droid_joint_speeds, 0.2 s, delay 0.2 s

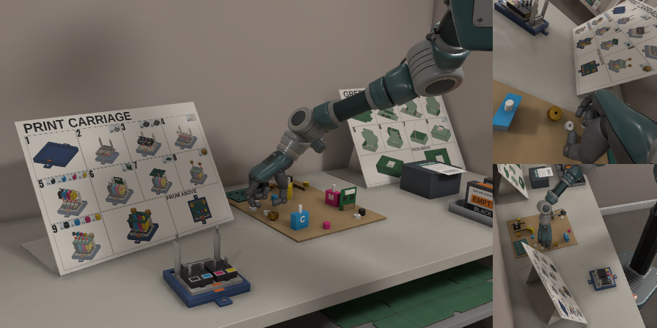R joints 25 50 -42 57 104 -45 -75, 514 -374 20, 1 0 -100, 70 72 1, 15, tips 17 26 106, 17 68 108, 7 44 74, -10 40 66, -21 39 60. Torso joints 911. Base. Camera 53 692 445, 42 -87 -26, -90 -44 1

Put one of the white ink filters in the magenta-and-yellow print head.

[-0.02, 0.01, 0.00, 0.01, 0.00, 0.01, 0.00, 0.84, 0.000, 0.000, 0.000, 0.000, 0.000, 0.000, 0.000, 0.000, 0.000, 0.000, 0.000, 0.000, 0.000, 0.000, 0.000, 0.000, 0.000, 0.000, 0.00]
